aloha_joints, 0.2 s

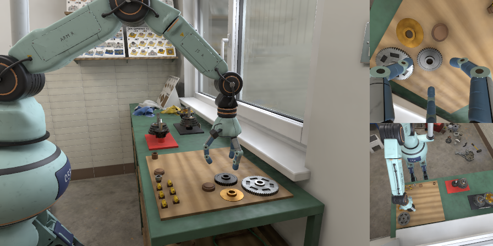R joints 8 47 80 2 45 -112, 568 -87 83, 0 0 -100, -21 98 0, 85, tips 0 -51 146, 44 25 147, -44 25 147. Torso joints 280. Base. Camera 257 -753 403, 25 93 -26, 97 -26 -2
[0.148, 0.824, 1.396, 0.033, 0.793, -1.950, 0.60, 0.000, -0.051, 0.146, 0.044, 0.025, 0.147, -0.044, 0.025, 0.147, 0.280, 0.000, 0.000, 0.000]

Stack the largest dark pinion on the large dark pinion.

[0.153, 0.881, 1.382, 0.035, 0.742, -1.965, 0.60, 0.000, -0.050, 0.147, 0.044, 0.025, 0.147, -0.044, 0.026, 0.147, 0.280, 0.000, 0.000, 0.000]
